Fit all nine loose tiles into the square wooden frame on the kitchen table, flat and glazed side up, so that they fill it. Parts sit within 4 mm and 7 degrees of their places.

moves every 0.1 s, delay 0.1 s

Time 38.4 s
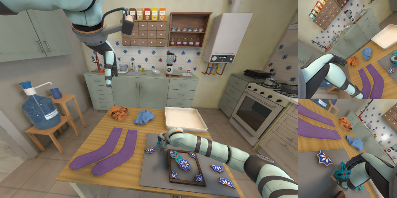C529 R526639349500600501461499592035t513516604i518562605m503565605e603591290 L472524326500600500514500401081t513510603i518411604m503410605e416497261

R525500457499486500500
R526501458499486500500
R526502458499486500500
R525503459499487500500
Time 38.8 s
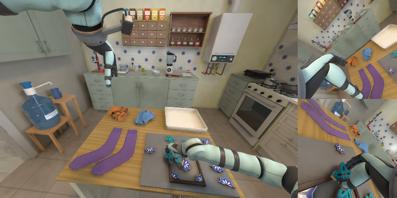C529 R537639330500600501442499582035t513516604i518562605m503565605e619585278 L472524326500600500514500401081t513510603i518411604m503410605e416497262

R520506468500490501500
R513508478500493501500
R508507489499496500500
R503505496
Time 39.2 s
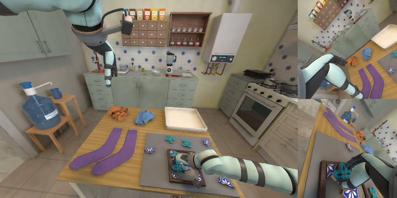C529 R542642321499600501433499574035t513516604i518562605m503565605e625581271 L472524326500600500514500401081t513510603i518411604m503410605e416497262

R502503499
hold
hold
hold
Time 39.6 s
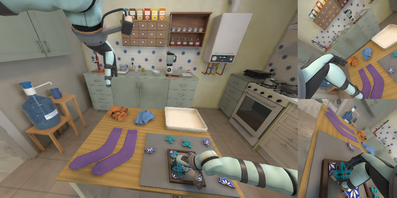C529 R543643321499600500433499574035t513516604i518562605m503565605e625581270 L472524326500600500514500401081t513510603i518411604m503410605e416497262

hold
hold
R501500499
hold
R501501499
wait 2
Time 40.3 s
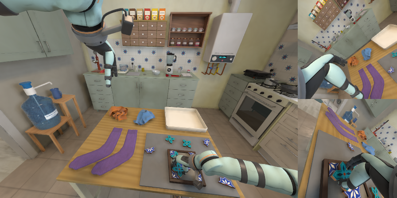C529 R543643321499600500433499574035t513516604i518562605m503565605e625582271 L472524326500600500514500401081t513510603i518411604m503410605e416497262

hold
R501500500501501499500
R501502500501502499500
R501503500
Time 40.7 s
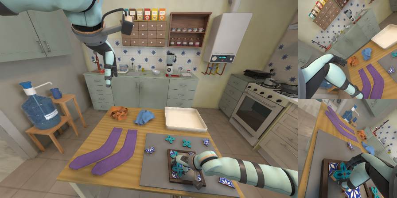C529 R542644321500600501434500575035t513516604i518562605m503565605e625583271 L472524326500600500514500401081t513510603i518411604m503410605e416497262

R502504499
R502505499
R501505499
R501505499
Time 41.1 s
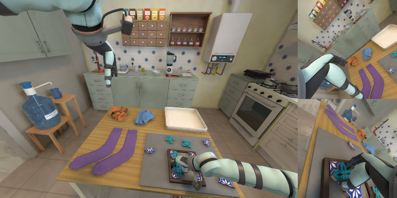C529 R542646321500600501434499575035t513516604i518562605m503565605e624584270 L472524326500600500514500401081t513510603i518411604m503410605e416497262

R502505499t500512498i500494499m500495499
Rt500504500i500498500m500498500
R501501498t500499500i500501500m500501500
Rt500499500i500501500
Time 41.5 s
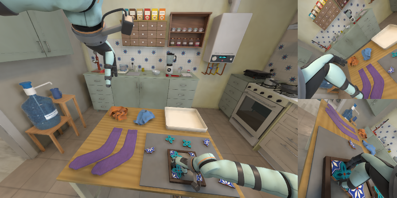C529 R543648321500600501434499575037t513515605i517563605m504566606e624585270 L472524326500600500514500401081t513510603i518411604m503410605e416497262

Rt500499500i500502500m500502500
Rt500498500i500502500m500503500
Rt500497500i500503500m500504500
Rt500497500i500503500m500503500
R502499499t500497500m500500499
R502495499t500499500m500498500
R501489500t500504500i500497500m500497500
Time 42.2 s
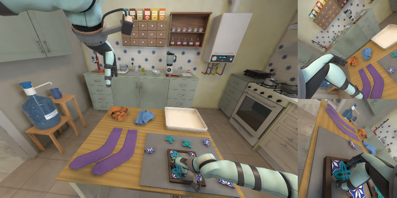C529 R543647321500600501434499576046t513511605i517567605m504570605e624585270 L472524326500600500514500401081t513510603i518411604m503410605e416497262

R496483504500502500500t500505500i500495500m500495500
R491481509500504500500t500505500m500495500
R482485517500506500500t500501500i501500500m500499500
R474491525500509500500t500505500i500497500m500499500
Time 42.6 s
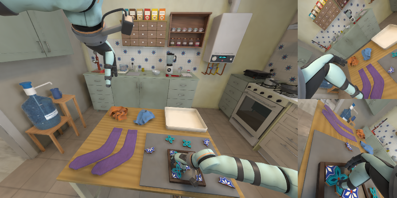C529 R539640324500600501438500578037t513515605i517563605m504565605e621584276 L472524326500600500514500401081t513510603i518411604m503410605e416497262

R470496528500510500500t500501500i500499500m500498500
R469498529500510500500t500505500i500496500
R469499529500511501500t500499500i500501500
R469500528501511501500i500501500
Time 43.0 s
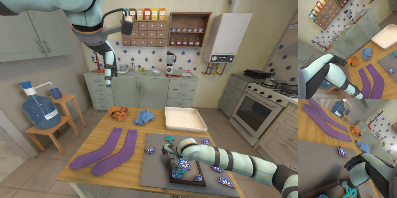C529 R525639337501600500450501587032t513518605i518561605m504563605e605592288 L472524326500600500514500401081t513510603i518411604m503410605e416497261

R470502527501510500500
R471504526501510500500e453507523
R478508521501508500500
R486510514501505500500
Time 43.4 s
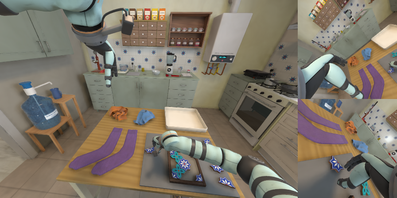C529 R512640349500600500464501593034t513516605i518563605m504563605e589596296 L472524326500600500514500401081t513510603i518411604m503410605e416497261

R494509506
R500506500500501501500
R502503498
hold
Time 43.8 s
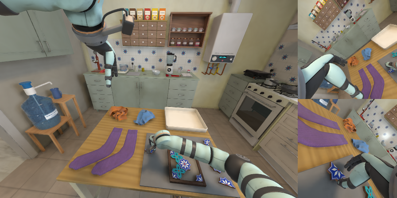C529 R509644352500600499468501595034t513516605i518563605m504563605e586597296 L472524326500600500514500401081t513510603i518411604m503410605e416497261

R501500499
hold
hold
hold
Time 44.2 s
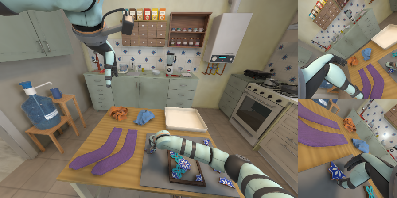C529 R509644352500600500468500595034t513516605i518563605m504563605e586597296 L472524326500600500514500401081t513510603i518411604m503410605e416497261

hold
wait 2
R502498498
hold
hold
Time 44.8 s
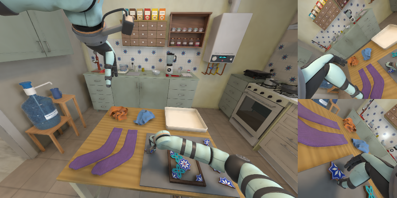C529 R509644352500600500468500595034t513516605i518563605m504563605e586597296 L472524326500600500514500401081t513510603i518411604m503410605e416497261

hold
R501504499501500500500
R501508499t500502500i500498500m500498500
R501510499t500505499i500497500m500499500
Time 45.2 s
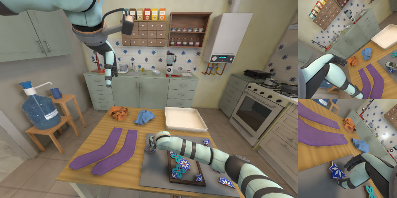C529 R509646352500600500468500595034t513516605i518562605m504562605e586598296 L472524326500600500514500401081t513510603i518411604m503410605e416497261

R501510499t500503500i500498500m500498500
R501508499m500499500
R502504499t500506499i500496499m500497499
Rt500499500i500499500m500499500
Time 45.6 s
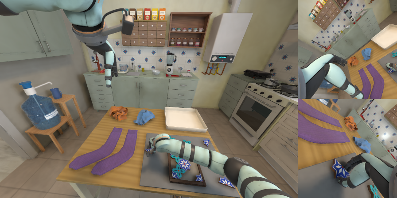C529 R509650352500600500468500595028t513520604i518560605m504560605e585600295 L472524326500600500514500401081t513510603i518411604m503410605e416497261

Rt500506499i500496500m500498500
Rt501510498i500493499m500497500
Rt501516496i500490498m500495499
hold
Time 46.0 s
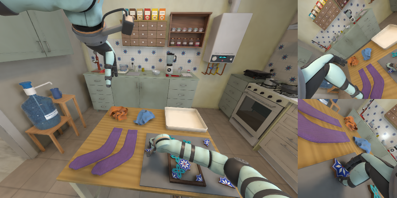C529 R509650352500600500468500595022t513524604i518557605m504558605e585600295 L472524326500600500514500401081t513510603i518411604m503410605e416497261

Rt501514496i500490497m500494498
Ri499489497
hold
hold
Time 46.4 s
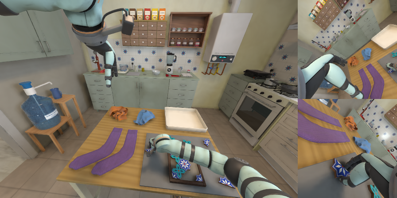C529 R509650352500600500468500595021t513524604i517557605m504558605e585600295 L472524326500600500514500401081t513510603i518411604m503410605e416497261

R501494498
R501488498
R502481498500498500500
R504477497500496500500
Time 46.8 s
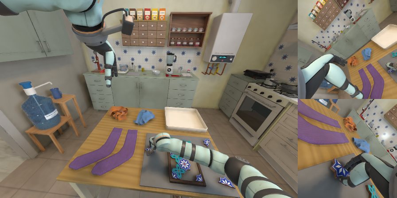C529 R509645352500600500467500594021t513524604i517556605m504557605e587598296 L472524326500600500514500401081t513510603i518411604m503410605e416497261

R509481494500492500500
R514486491500487501500
R516492490500484501500
R517497490500483500500
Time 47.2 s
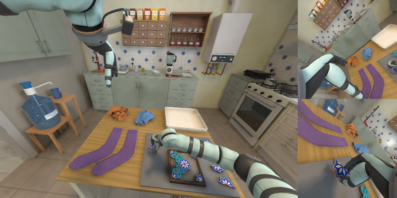C529 R514639349500600501450499587021t512524604i517556605m504557605e595593294 L472524326500600500514500401081t513510603i518411604m503410605e416497261

R517499489500483500500
R517500489500483500500
R517500489500483501500
R517500490500484501500
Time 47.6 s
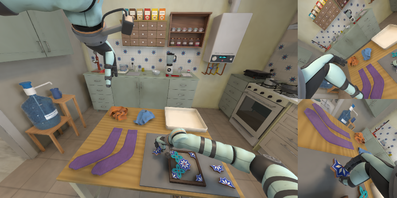C529 R521639345499600501429499571021t513524604i517556605m504557605e604589291 L472524326500600500514500401081t513510603i518411604m503410605e416497261

R517500489499483500500
R517500489499483500500
R516499490500483500500
R517499489500483500500
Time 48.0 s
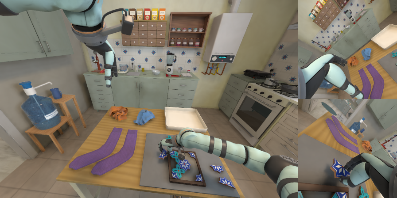C529 R528639340499600501413499550021t513524604i517556605m504557605e611584288 L472524326500600500514500401081t513510603i518411604m503410605e416497261

R517500489500483500500
R517500490500483500500
R517501490500483500500
R516503490500484501500
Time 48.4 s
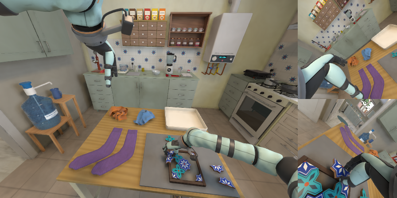C529 R535639336499600500403499526021t512524604i517556605m504557605e615581284 L472524326500600500514500401081t513510603i518411604m503410605e416497262

R512505491500487501500
R508506494500491500500
R505506497
R502505499
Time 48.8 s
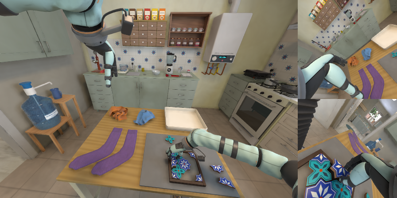C529 R539642334498600500401498512021t512524604i517556605m504557605e616583283 L472524326500600500514500401081t513510603i518411604m503410605e416497262

hold
hold
hold
R502501499498499499500
R502502499497499499500
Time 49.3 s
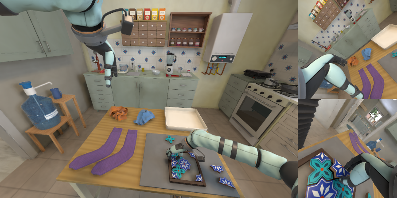C529 R539643334499600499401499512021t512524604i517556605m504557605e615583283 L472524326500600500514500401081t513510603i518411604m503410605e416497262

R501502499498499500500
R501503499
R501503499
R501503498t501511497i500492498m500497499
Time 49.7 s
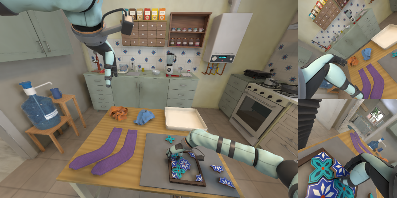C529 R539644334499600497401500511021t512524604i517556605m504557605e614584284 L472524326500600500514500401081t513510603i518411604m503410605e416497261

R501502498t500504499i500497499m500499500
R502501499t500499500i500501500m500501500
Rt500499500i500501500m500501500
Rt500498500i500502500m500502500
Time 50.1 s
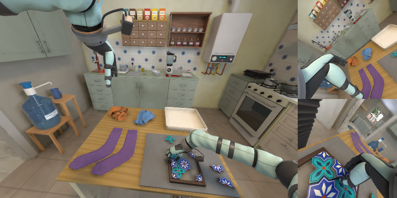C529 R539645334499600497401500511023t512523604i517558605m504559605e614584284 L472524326500600500514500401081t513510603i518411604m503410605e416497262

Rt500497500i500502500m500502500
Rm500502500
Rt500497500
Rt500497501m500499500
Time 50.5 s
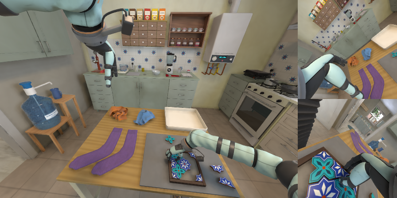C529 R539645334499600497401500511026t513522604i517560605m504561605e614584284 L472524326500600500514500401081t513510603i518411604m503410605e416497262

Rt500497501
Rt500497501
Rt500497500
Rt500497500
R501500499t500497500
R501496500500501500500
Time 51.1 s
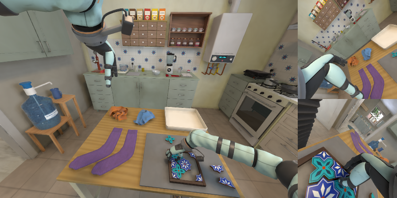C529 R539645334499600497401500511028t513520604i517560605m504560605e614584284 L472524326500600500514500401081t513510603i518411604m503410605e416497262

R501491503500502500500t500495500i500502500m500503500e494494509
R502486514501506500500t500491500i500508500m500509500
R503484526501510500500i500509500m500509500
R504489534501514500500m500507500
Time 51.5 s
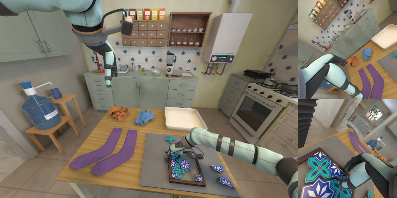C529 R539641339500600497402500517038t512514604i517564605m503565605e613581287 L472525326500600500514500401081t513510603i518411604m503410605e416497262

R504495539501516500500
R503498541501516500500
R504500541502517500500t500499500
R504502540502517499500
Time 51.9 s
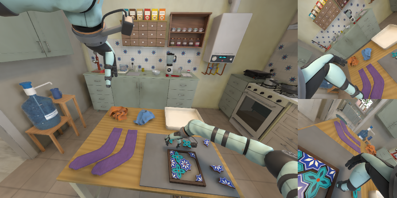C529 R540639357499600498408500540047t512510604i517569605m503569605e607581292 L472525326500600500514500401081t513510603i518411604m503410605e416497261

R504504538502516499500
R503507529502512499500
R502510518501508500500
R502509509501505500500
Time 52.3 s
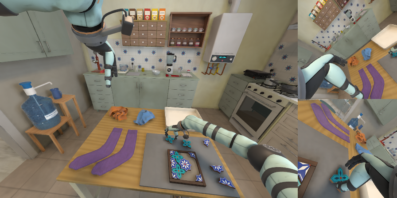C529 R541641372500600499419500558048t512509604i517569605m503569605e599583297 L472525326500600500514500401081t513510603i518411604m503410605e416497261

R501507501
R501503498
hold
hold
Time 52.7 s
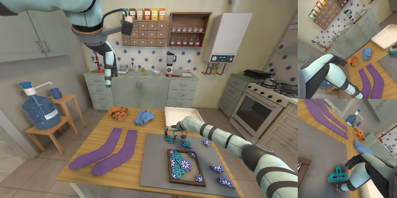C529 R541644373500600500420500560048t512509604i517569605m503569605e598584297 L472524326500600500514500401081t513510603i518411604m503410605e416497261

R501504498
R501509498t500501500
R501512499t501506500i500497500m500499500
R501511499t500503500i500498500m500498500
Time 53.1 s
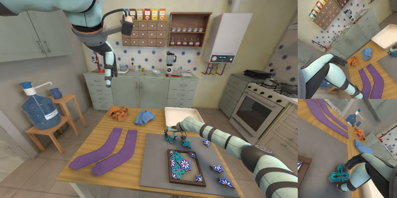C529 R541647373500600500420500560047t512509604i517569605m503569605e596586297 L472525326500600500514500401081t513510603i518411604m503410605e416497261

R501508498t500503500m500499500
R501505498t500507500i500495500m500497500
Rt501514498i500491499m500495499
Rt501516497i500489498m500494499
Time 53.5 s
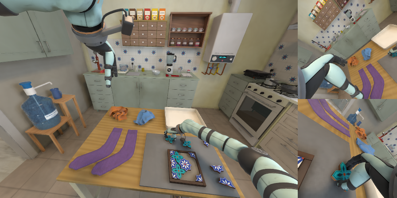C529 R541650374500600500420500560039t513515604i517566605m504567605e595588297 L472525326500600500514500401081t513510603i518411604m503410605e416497261

R501499498
Rt501515497i500490498m500492499
Ri500490499
hold
Rm500494499
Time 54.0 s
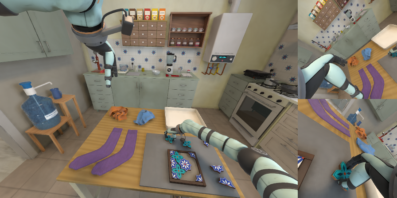C529 R541650374500600500420500560035t513516604i517563605m504565605e595588297 L472525326500600500514500401081t513510603i518411604m503410605e416497261

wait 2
R501494498
R502487497
R504481495
R507478489500501500500
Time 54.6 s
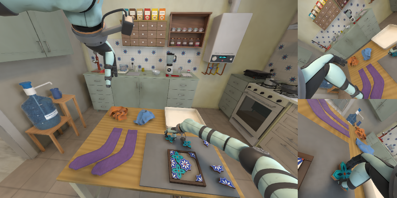C529 R541647373500600500420500560035t513516604i517563605m504565605e598585297 L472525326500600500514500401081t513510603i518411604m503410605e416497261

R515480476500504500500e523484492
R523486463500506501500e533483482
R528493455500507501500
R529498453499507500500
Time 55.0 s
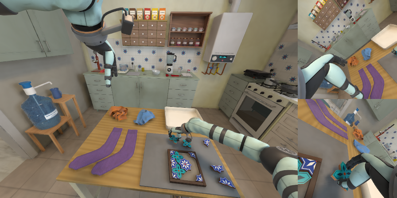C529 R549640361500600501425500566035t513516604i517563605m504565605e615577287 L472524326500600500514500401081t513510603i518411604m503410605e416497261

R529502453499507500500
R528503455499507501500
R522506464499505501500
R515508476500504500500
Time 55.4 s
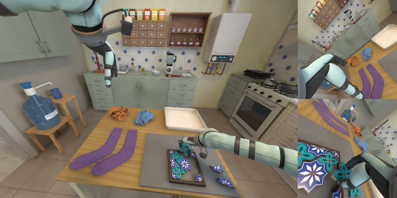C529 R560640342500600500432500573035t513516604i517563605m504565605e626570273 L472525326500600500514500401081t513510603i518411604m503410605e415497262

R508507488
R503505496499500500500
R502503499
hold
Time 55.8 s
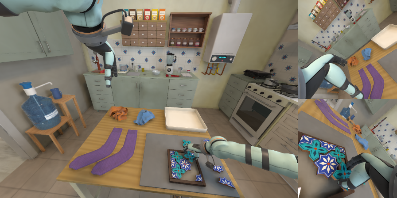C529 R563643338500600500434500575035t513516604i517563605m504565605e628570271 L472525326500600500514500401081t513510603i518411604m503410605e415497262

hold
hold
R503500497505501500500
R505500497510501499500
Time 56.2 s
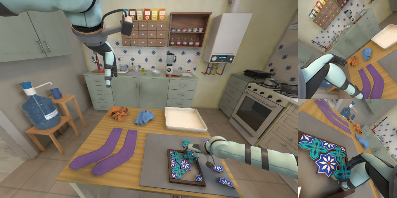C529 R563643338500600501434499575035t513516604i517563605m504565605e628570270 L472525326500600500514500401081t513510603i518411604m503410605e415497262

R504500496511500499500
R502501496510500499500
R501503497508500500500
R501503498506500500500
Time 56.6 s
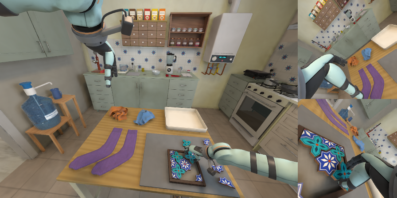C529 R564644337502599516434489574035t513516604i517563605m504565605e630574265 L472524326500600500514500401081t513510603i518411604m503410605e415497262

hold
R500501499
R498500499
R498500499
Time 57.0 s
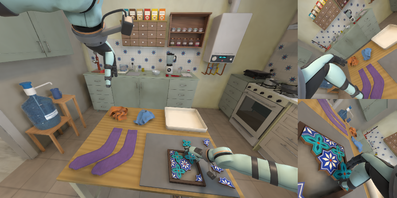C529 R564645337502598520434486574035t513516604i517563605m504565605e630576264 L472525326500600500514500401081t513510603i518411604m503410605e415497262

R498500499
R499499498
R500499498
hold
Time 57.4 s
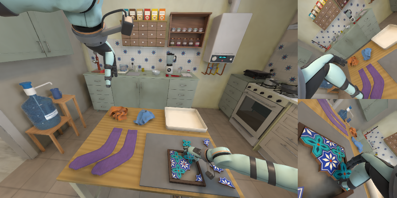C529 R563645337502598520434486574035t513516604i517563605m504565605e629577264 L472525326500600500514500401081t513510603i518411604m503410605e415497262

hold
R502499500496500501500
R502499501491500501500
R502500501488500501500
